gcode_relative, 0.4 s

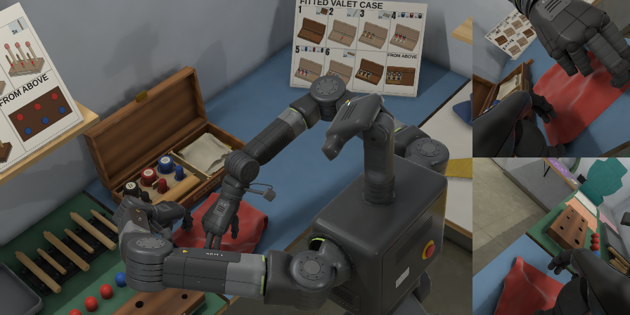R 395 122 43, 0 2 -100, -9 100 2, 68, tips 15 6 125, 24 89 125, 7 89 126, -10 40 66, -21 39 59. L 526 169 26, 0 -11 -99, -3 99 -11, 41, tips 15 -19 124, 24 -75 125, 6 -75 125, -10 -40 66, -21 -39 60. Base. Camera -484 926 1496, 51 -51 -69, -73 -68 -5

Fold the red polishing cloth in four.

T1 G91 G1 X-1.3 Y-3.6 Z2.6 A0.0 B0.0 C0.0 S61.5
T1 M100 (thumb) -0.1 4.2 0.0
T1 M100 (index) 0.0 -5.4 0.0
T1 M100 (middle) 0.0 -4.7 0.0
T2 G91 G1 X-0.1 Y0.7 Z6.0 A0.6 B0.1 C0.6 S52.1
T2 M100 (thumb) 0.1 6.7 0.0
T2 M100 (index) 0.3 -6.8 0.0
T2 M100 (middle) 0.0 -6.3 -0.2
